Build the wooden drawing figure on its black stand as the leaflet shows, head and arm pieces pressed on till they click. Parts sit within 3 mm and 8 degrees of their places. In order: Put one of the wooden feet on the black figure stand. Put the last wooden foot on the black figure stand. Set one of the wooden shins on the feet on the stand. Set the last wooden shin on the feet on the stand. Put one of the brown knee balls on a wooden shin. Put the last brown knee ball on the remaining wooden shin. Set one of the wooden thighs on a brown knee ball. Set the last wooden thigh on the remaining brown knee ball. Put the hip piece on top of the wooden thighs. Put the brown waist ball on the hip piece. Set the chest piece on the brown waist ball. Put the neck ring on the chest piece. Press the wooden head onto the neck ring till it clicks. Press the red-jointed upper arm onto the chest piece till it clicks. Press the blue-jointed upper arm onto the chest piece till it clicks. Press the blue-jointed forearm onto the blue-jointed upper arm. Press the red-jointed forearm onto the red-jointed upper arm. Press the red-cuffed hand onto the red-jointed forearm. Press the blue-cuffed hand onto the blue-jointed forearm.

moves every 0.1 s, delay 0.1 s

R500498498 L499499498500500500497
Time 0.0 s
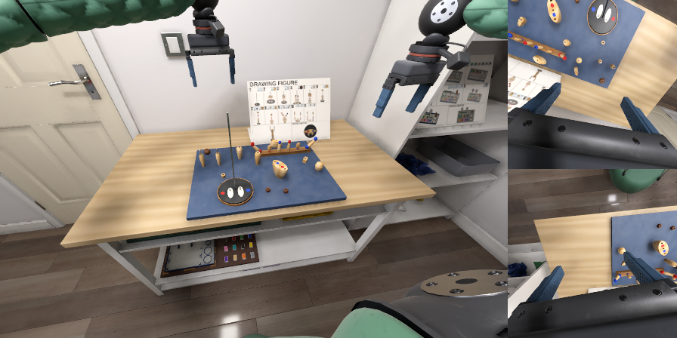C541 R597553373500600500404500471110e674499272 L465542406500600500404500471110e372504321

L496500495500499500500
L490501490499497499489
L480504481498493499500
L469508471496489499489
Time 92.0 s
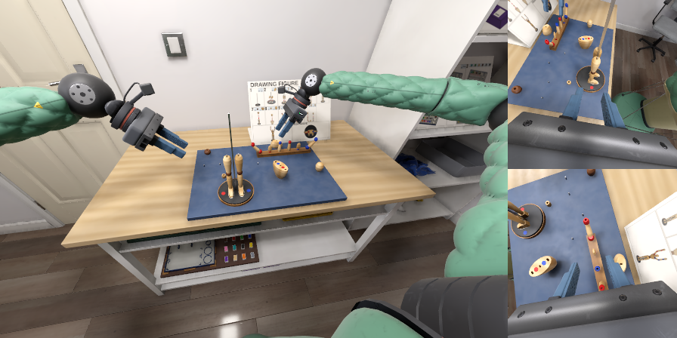C541 R525592417452588495490500600049e652540342 L450571352570570512515502401034e314546267

R511526535501512494500
R500526520501507496500
R494519508
R494511502
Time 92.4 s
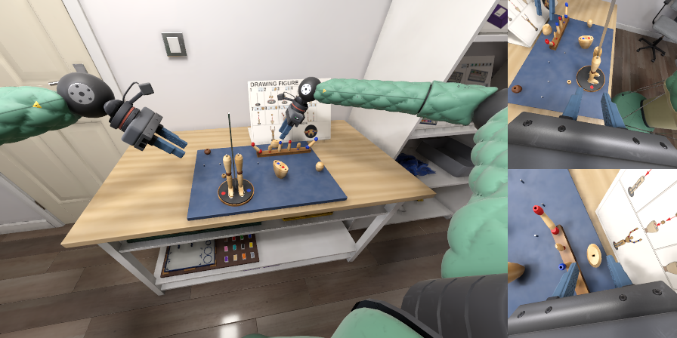C541 R528604431459591502506500600052e647541347 L450571352570570512515501401034e313546267

R496505499
hold
hold
hold
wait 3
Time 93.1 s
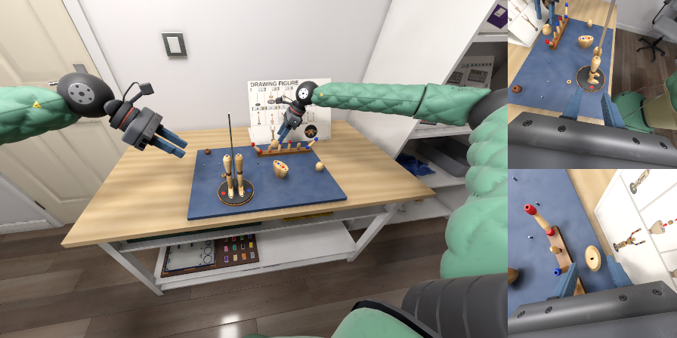C541 R527606431459591503506500600052e646542348 L450571352570570512515502401034e314546267

R497504499500501499500e492499507
R495511499e490500509
R493518499
R493521499500501500500
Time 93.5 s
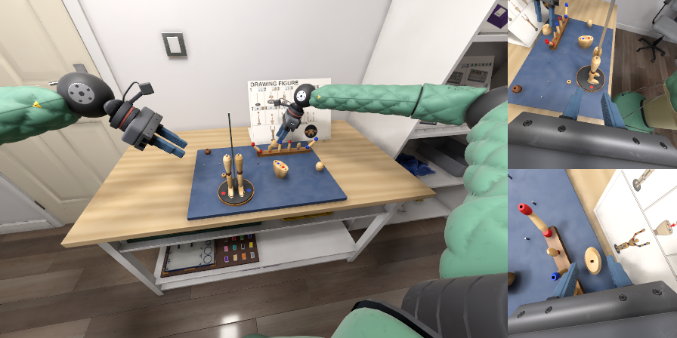C541 R526610431460592503507500600052e645541349 L450570352570570512515502401034e314546267

R495517499
R497510499
hold
hold
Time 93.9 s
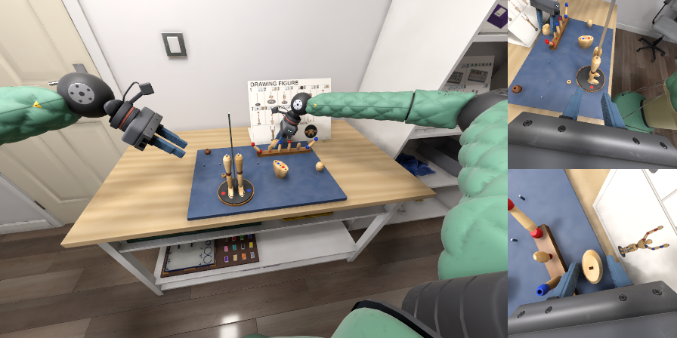C541 R524617431460592503508500600052e643544351 L450571352570570512515502401034e314546267

R499498499500500500460
R499498499500500500460
R499498499500500500460
R500498499500500500490
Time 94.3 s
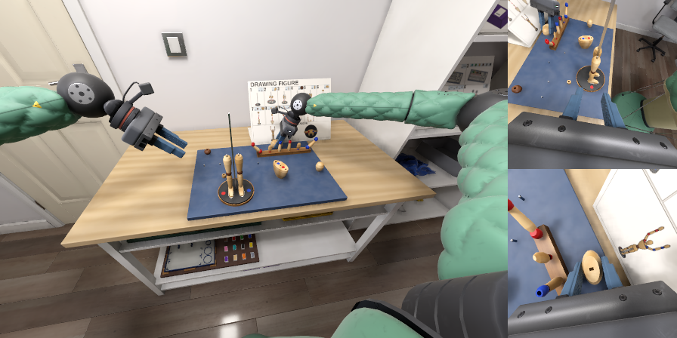C541 R524617431460592503508500600033e643544351 L450571352570570512515502401034e314546267

R500498499500500500490
R500498499500500500490
hold
hold
R499498499
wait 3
R500491499
R499482498
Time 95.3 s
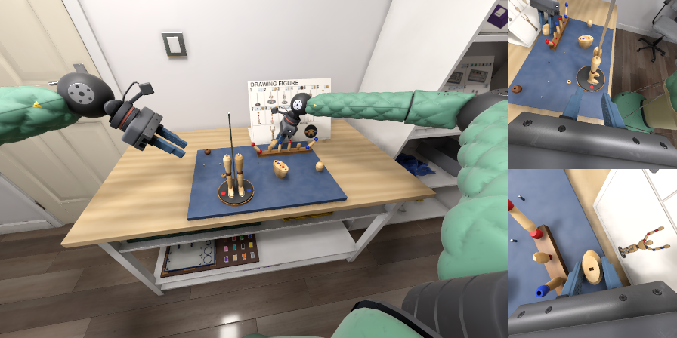C541 R524617431460591503508500600033e643544351 L450571352570570512515502401034e314546267

R497470493e497489501
R494460486500499500500
R487454474500498500500
R482456464500497499500
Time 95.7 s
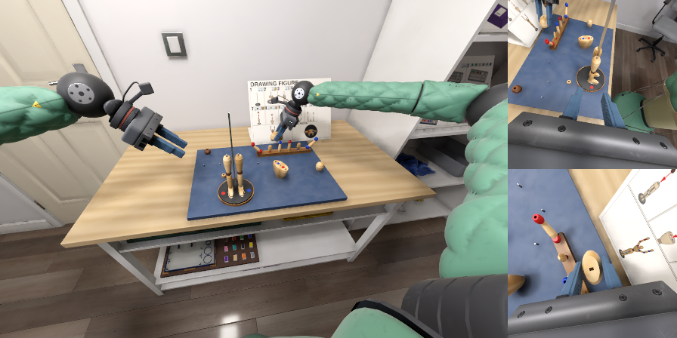C541 R522603427459591503507500600033e644540349 L450570352570570512515502401034e314546267

R480458459500496499500
R479459458500496500500e496483500
R479459457499496500500
R479458456499496500500
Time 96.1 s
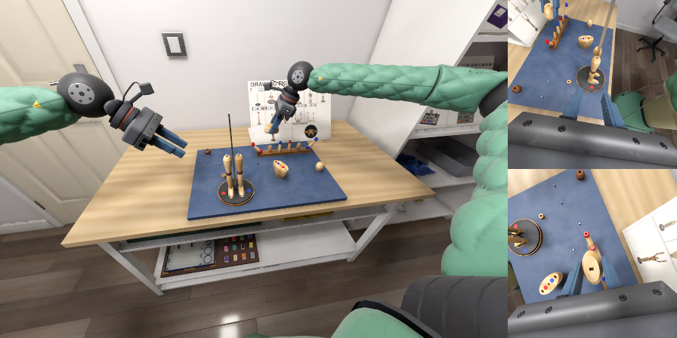C541 R513585410460592501501499600033e645534347 L450571352570570512515501401034e314546267

R479459456500496500500
R479458457500496500500e491482503
R479458458499496500500e489480504
R478457457499496500500e487479505
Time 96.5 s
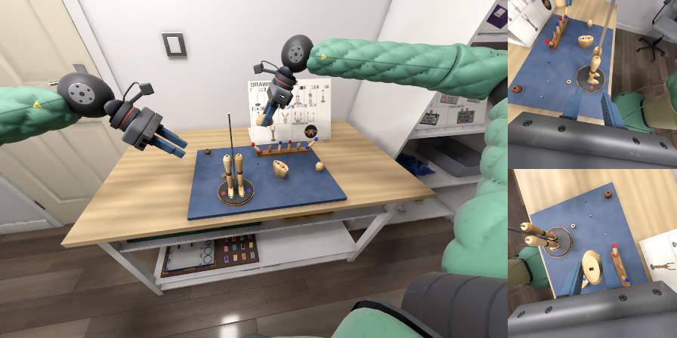C541 R504568391460592499496499600033e644526346 L450571352570570512515501401034e314546267

R478459457500496500500e486481506
R479459457500496500500e485478505
R479459457499496500500e483478506
R479461459499496501500e482477505
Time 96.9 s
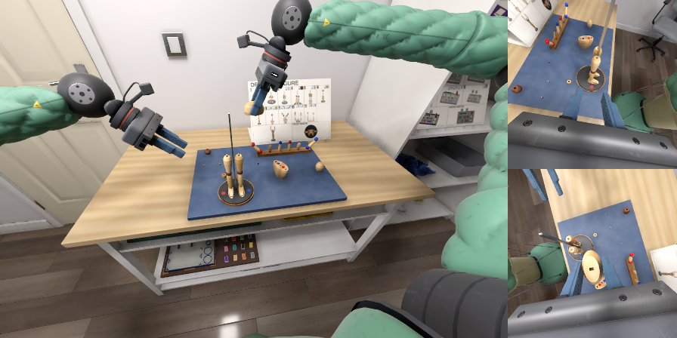C541 R495550373461592497490499600033e640516347 L450571352570570512515501401034e314546267

R478468462500496501500
R478478468500497500500
R479494479
R481506489
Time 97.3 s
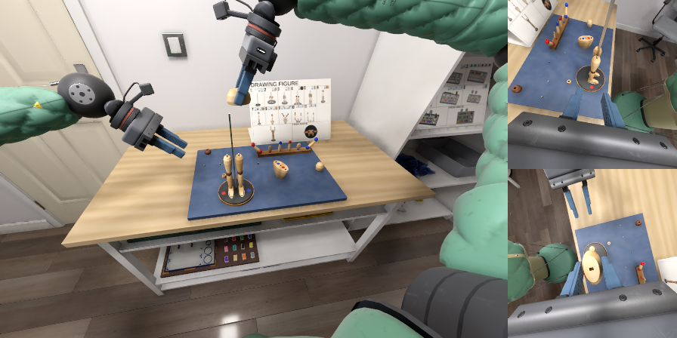C541 R486539359461592495485499599033e633507349 L450571352570570512515502401034e314546267

R487510496
R492508497
R497503498
hold
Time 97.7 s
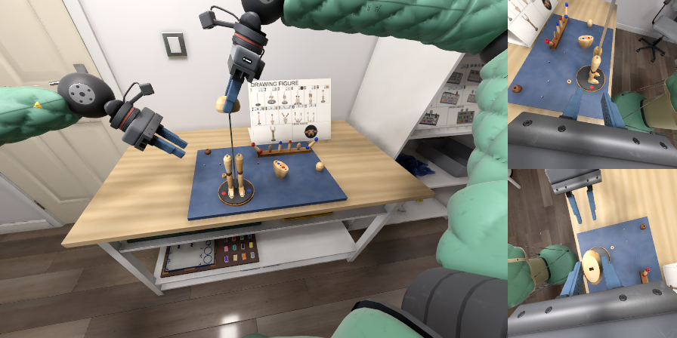C541 R480543357461592494485500599033e627505352 L450571352570570512515501401034e314546267

R500498499 L500498499
hold
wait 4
R501499499
R502499499
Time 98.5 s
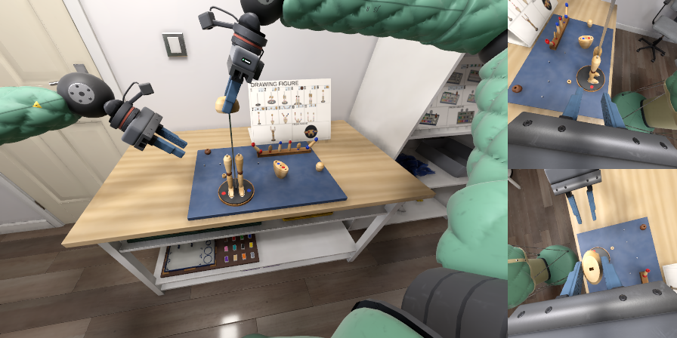C541 R480543357461592494485500599033e627505352 L450571352570570512515502401034e314546267

hold
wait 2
R501498500
R501498500500499501500
R501499500
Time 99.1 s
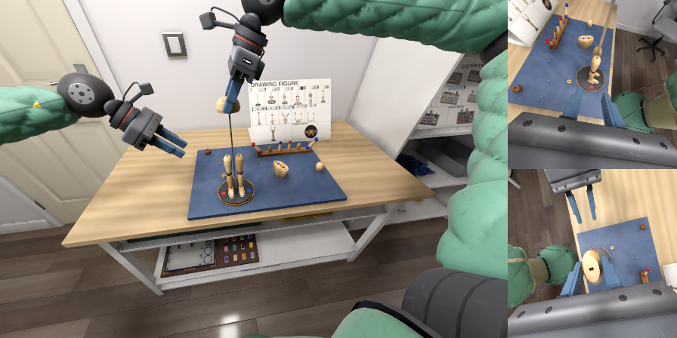C541 R481543357461592494485500599033e627506352 L450571352570570512515502401034e314546267

R501500500
R501501499e497501502
R501502499e497501502
R500502499e497502503
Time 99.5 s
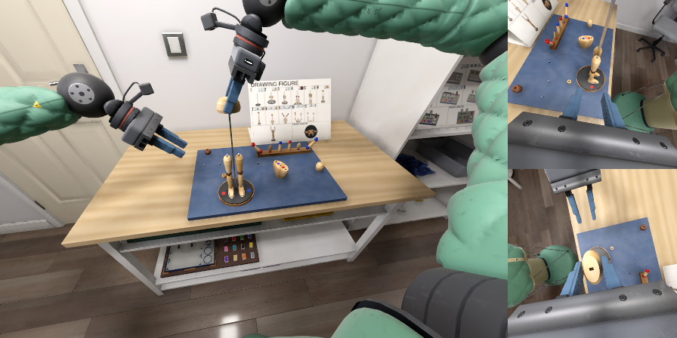C541 R481544357460591494484500599033e628506352 L450571352570570512515502401034e314546267

R500502499e497502503
R501502499
R501503499
hold
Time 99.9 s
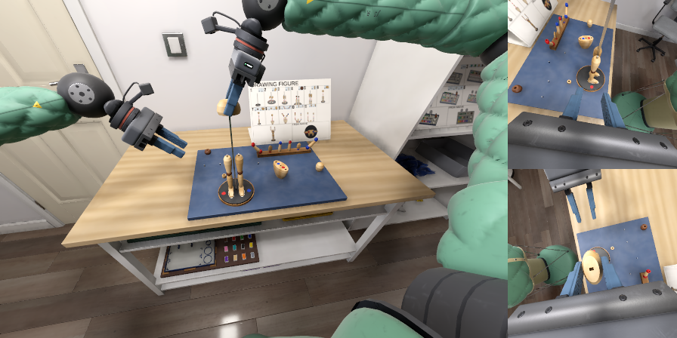C541 R481545357460591494484500599033e628506352 L450571352570570512515502401034e314546267

hold
hold
R500505499
R500513499
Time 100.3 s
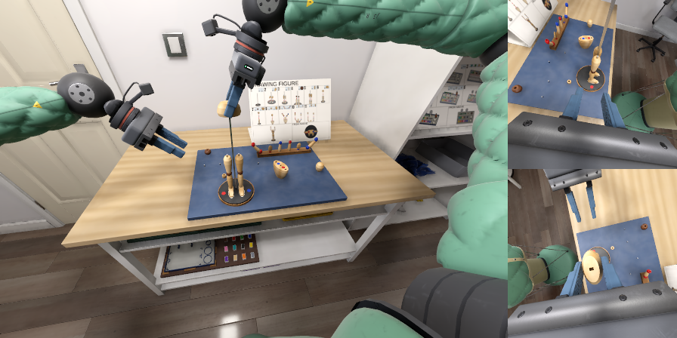C541 R481546357460591494484500599033e628507352 L450571352570570512515502401034e314546267

R501520499
R501524499
R501525499e499510505
R500526499
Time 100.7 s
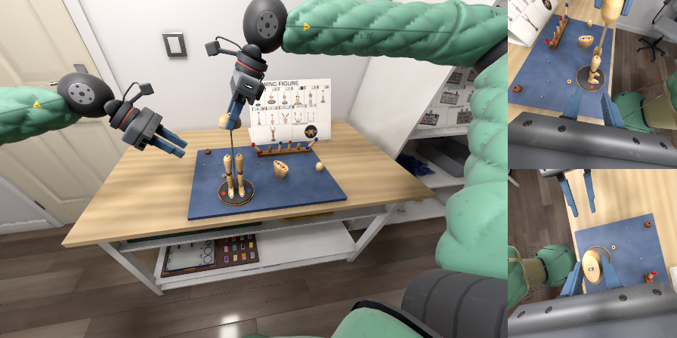C541 R481555357460591494484500599033e629510353 L450571352570570512515502401034e314546267

R500526499
R501527499500500499500
R501525499
R500523499500500500500e497509506
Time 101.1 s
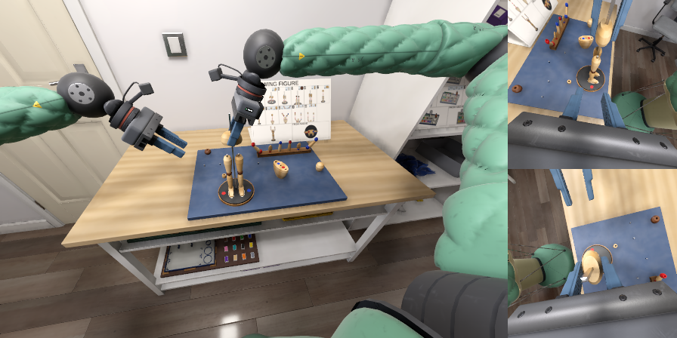C541 R481567357460592494484500599033e629514355 L450571352570570512515502401034e314546267

R500518499
R500510499
R501505499
hold
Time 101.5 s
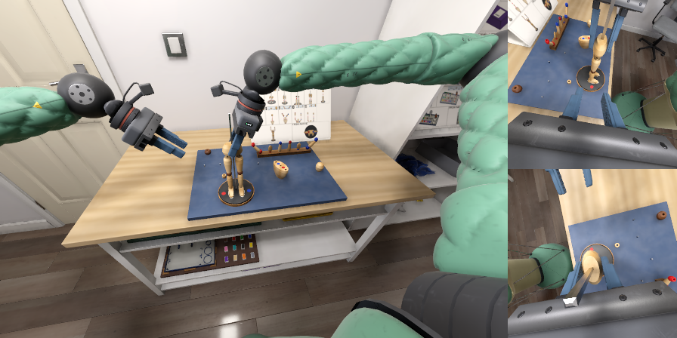C541 R481575357460592494484500599033e628517356 L450571352570570512515502401034e314546267

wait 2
R500499499
R500501499
R500502499
R500503499
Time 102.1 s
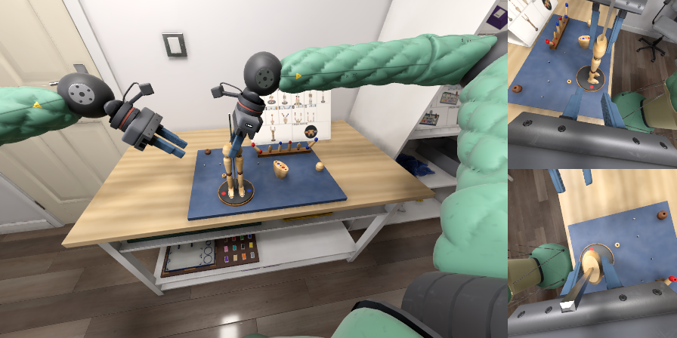C541 R481576357460592494484500599033e628518357 L450571352570570512515502401034e314546267

R500503499
R501503499
R501502499
R500501499
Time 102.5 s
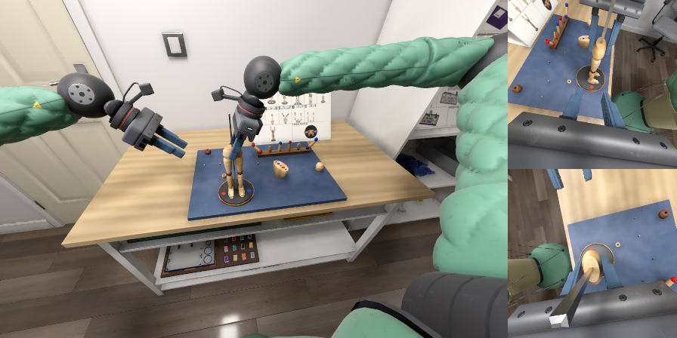C541 R481577357460592494484500599033e628519357 L450571352570570512515502401034e314546267

hold
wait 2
R500499499500500500511
hold
hold
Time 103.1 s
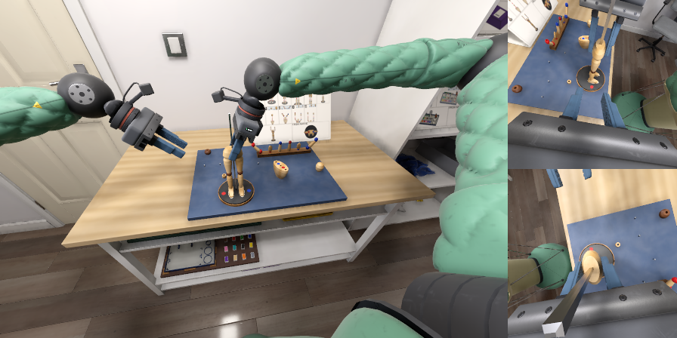C541 R481578357460592494484500599033e628519357 L450571352570570512515502401034e314546267

hold
hold
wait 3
R506493499 L500502506
R513487501 L498506514500500500503
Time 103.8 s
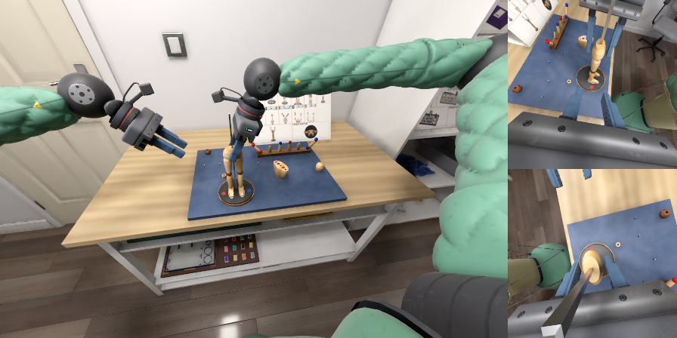C541 R481578357460592494484500599044e628519357 L450571352570570512515502401034e314546267

R523478503 L496512528
R532472504e528501479 L494517540500500501504
R541472506e533506474 L493521549
R547476506e537513471 L492524553500499500500
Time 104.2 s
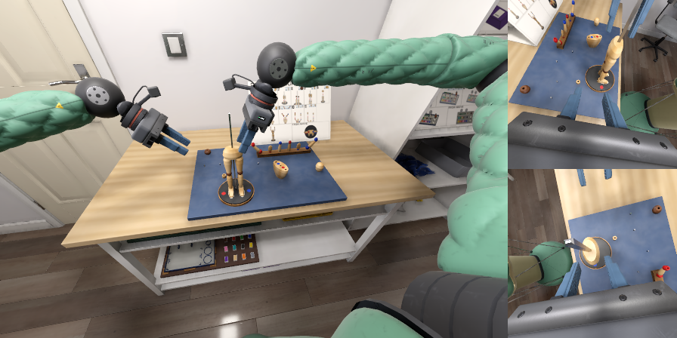C541 R490570358460592494484500599044e638519350 L448576364570570511515501401038e317550274

R545482506e534515473 L492525557
R536489504e525513479 L492525556500500500503
R525493503 L491525557
R515495501 L490526556500499501500e524517535
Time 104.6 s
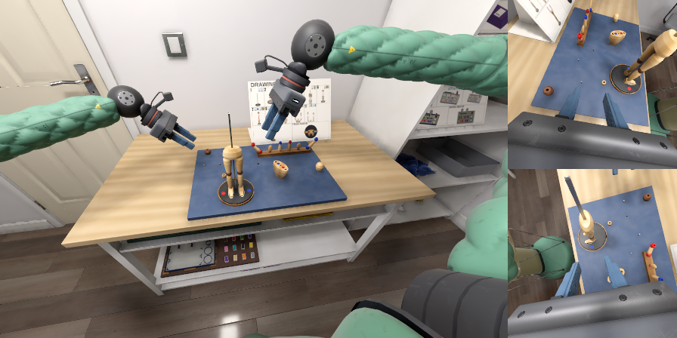C541 R508562361460591494484500599044e652524337 L444587388570570511515500401041e323556287

R506497500 L492525553e525514534
L495526545e524516530
L501526531e521516525
L506524517
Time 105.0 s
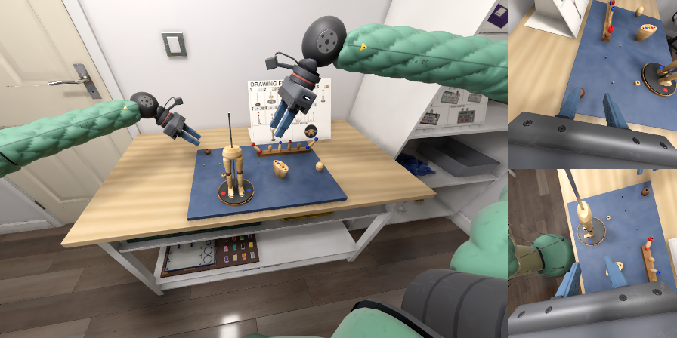C541 R512561362460592494484500599044e655526334 L441599411570571510515500401041e333562299

L507518507
L505510502
L503505499
hold
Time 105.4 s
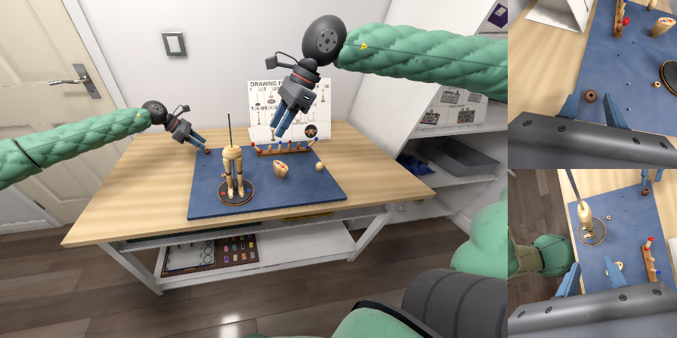C541 R512561361460592494484500599044e655526334 L444608416570571511515500401041e337566304

hold
hold
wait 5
R498498498
hold
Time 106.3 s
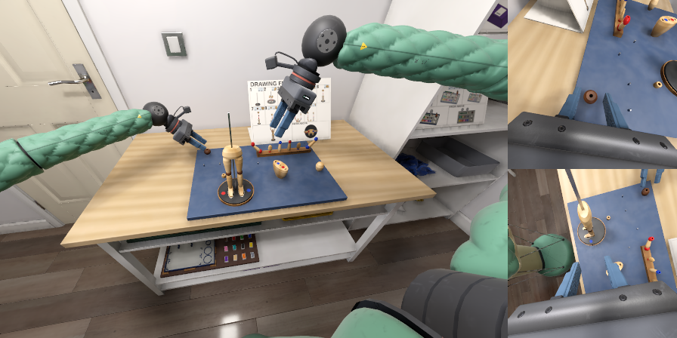C541 R512561362460592494484500599044e655526334 L444608416569571511516500401041e337566304

hold
hold
L501503499
L503508499500500499500
L504513500
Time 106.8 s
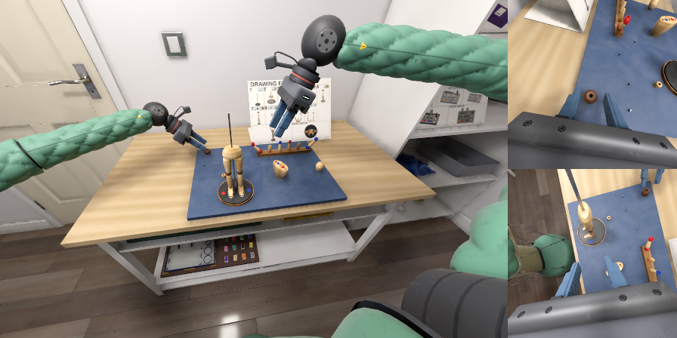C541 R512561361460592494484500599044e655526334 L444609416569571511516500401041e337566304

L504514500
L503512499
L502507499
L501503499
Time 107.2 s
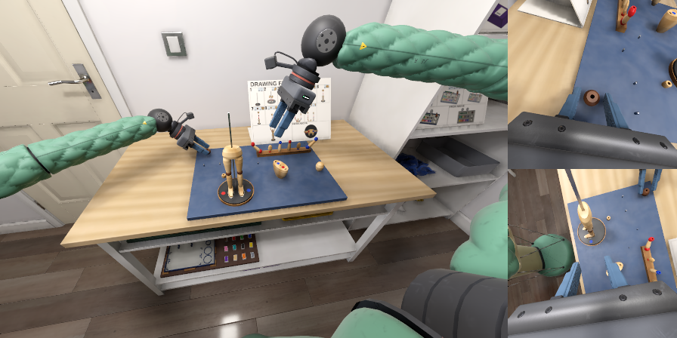C541 R512561361460592494484500599044e655526334 L446615416570571511515500401041e338570304

hold
L499498499500500500460
L499498499500500500460
L500498499500500500462
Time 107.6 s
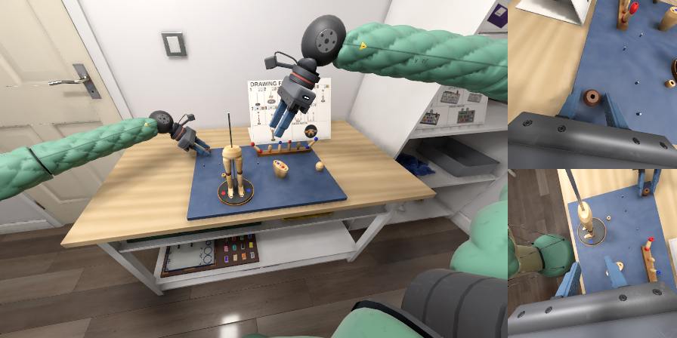C541 R512561361460592494484500599044e655526334 L446616416570571511515500401038e338571305

hold
hold
hold
R499498499 L499491499
L500482498
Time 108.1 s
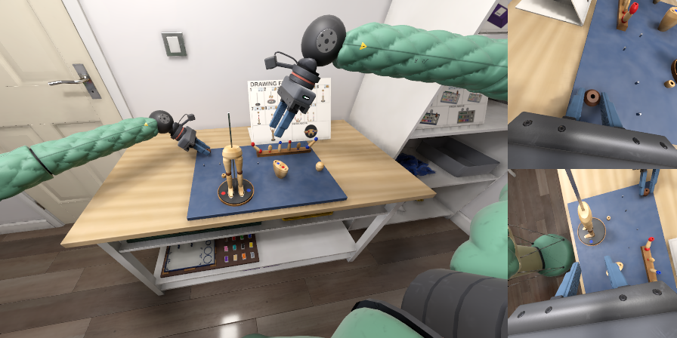C541 R512561361460592494484500599044e655526334 L446616416570571511515500401028e338570305

L502469494e501486503
L505458487e498480500
L510450476e494479495
L515453465e492479492
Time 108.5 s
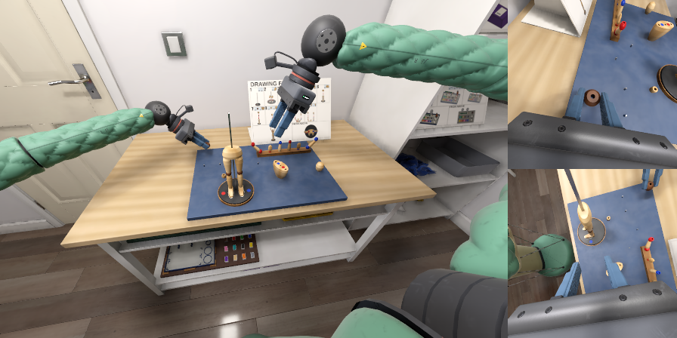C541 R512561361460592494484500599044e655526334 L448604414570571511516500401028e337564304

L518454461
L518452460
L519452460
L518453460e496477493
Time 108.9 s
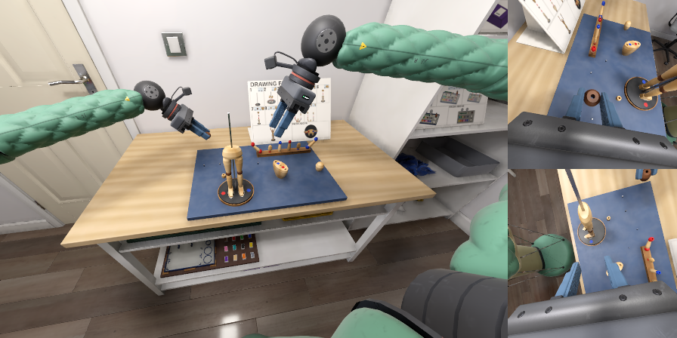C541 R512561362460592494484500599044e655526335 L455584399570571512516500401028e332553299

L518453460e496478493
L518453460e498477494
L518454461e499478495
L518454461e500477495
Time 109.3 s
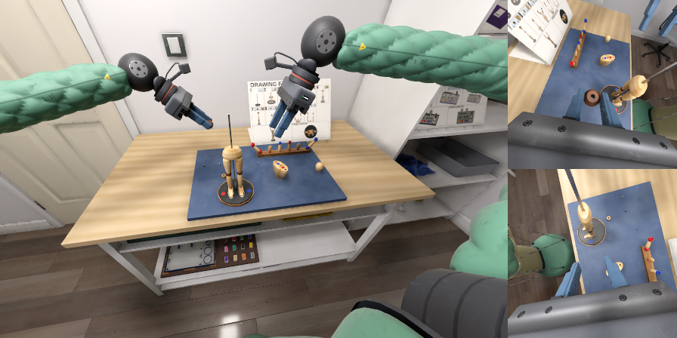C541 R512561362460592494484500599044e655526335 L463564382570571511516500401028e329541294

L518453461e500477495
L519455461500501499500e502477496
L519463465
L520472471
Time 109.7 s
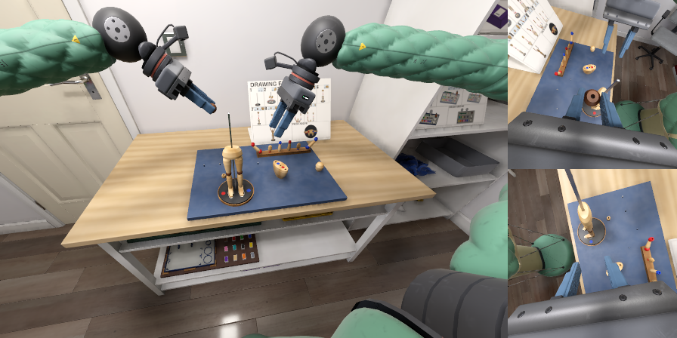C541 R512561362460592494484500599044e655526335 L471544365570570511516500401028e329529291

L521488482
L519504493
L514510499
L508507500
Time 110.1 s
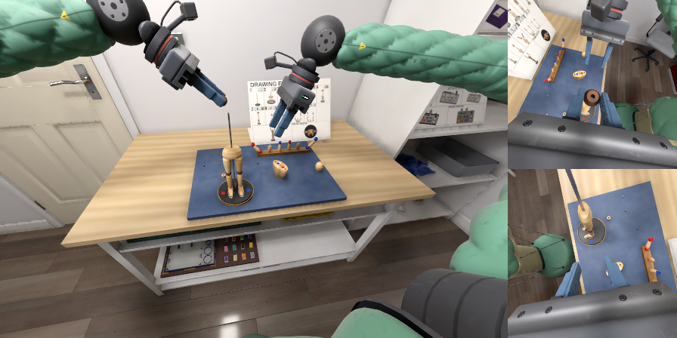C541 R512561362460592494484500599044e655526335 L480539357570570511515500401028e332524293

L503503499
hold
hold
hold
